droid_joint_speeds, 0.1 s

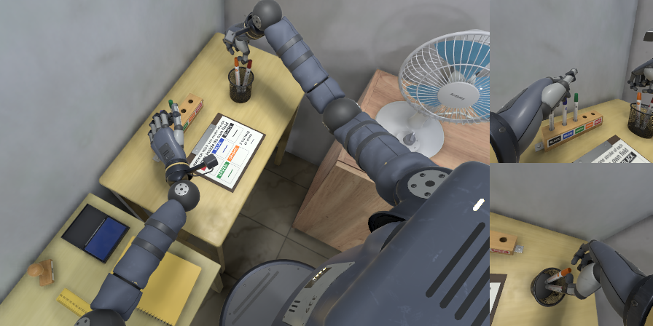R joints 52 30 -12 64 30 -81 5, 689 -403 135, -7 4 -100, 99 -12 -8, 11, tips 18 28 107, 18 65 108, 6 43 74, -10 40 66, -21 39 60. L joints 56 17 -84 90 -28 -44 130, 619 -117 140, 47 -69 -55, -83 -13 -54, 0, tips 64 -96 80, 23 -70 99, 5 -72 105, -13 -67 100, -30 -60 85. Torso joints 643. Base. Camera 192 112 869, 28 -34 -90, -72 -70 4

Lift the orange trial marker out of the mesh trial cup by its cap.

[-0.07, -0.02, -0.02, -0.05, -0.03, 0.08, -0.01, 0.92, -0.002, 0.014, 0.001, 0.001, -0.013, 0.000, 0.000, 0.000, 0.000, 0.000, 0.000, 0.000, 0.000, 0.000, 0.000, 0.00, 0.00, 0.00, 0.00, 0.00, 0.00, 0.00, 1.00, 0.000, 0.000, 0.000, 0.000, 0.000, 0.000, 0.000, 0.000, 0.000, 0.000, 0.000, 0.000, 0.000, 0.000, 0.000, 0.000, 0.000, 0.000, 0.00]
